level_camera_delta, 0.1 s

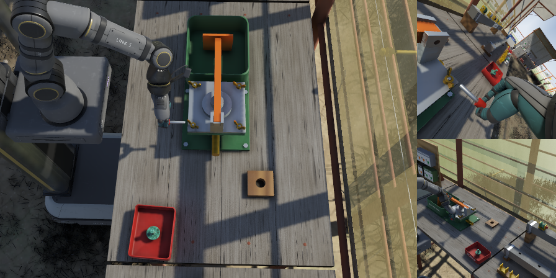R -130 1092 516, -4 100 0, -2 0 -100, 5, tips 13 26 104, 13 50 105, 6 37 55. Base. Camera 1224, 0 92 39, 100 0 0

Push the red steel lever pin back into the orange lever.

R554476500500500496495t502513496i502488496m500500498 B500500500
